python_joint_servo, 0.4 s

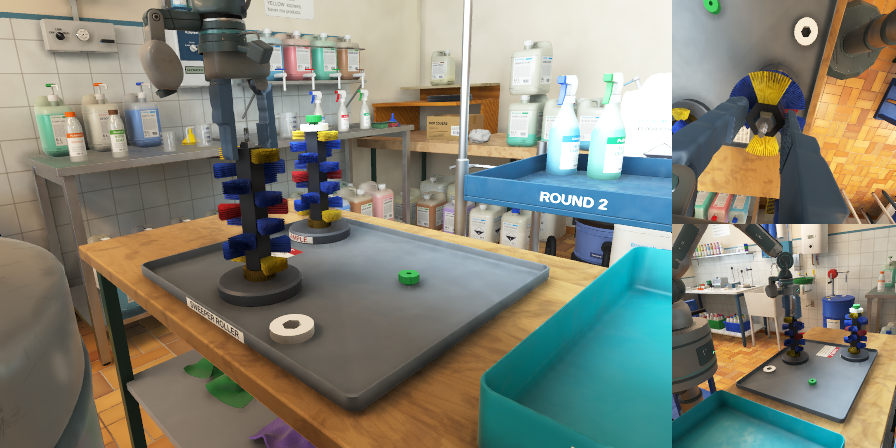R joints -12 32 104 0 44 -48, 557 112 230, 0 0 -100, -87 50 1, 44. Torso joints 275. Camera 15 -298 303, 87 41 -28, 41 -91 -4
arm.servo_j([-0.208, 0.560, 1.821, 0.005, 0.761, -0.845])
arm.gripper.move(0.044)
torso.move(0.275)

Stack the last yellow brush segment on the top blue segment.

arm.servo_j([-0.208, 0.562, 1.819, 0.004, 0.761, -0.845])
arm.gripper.move(0.067)
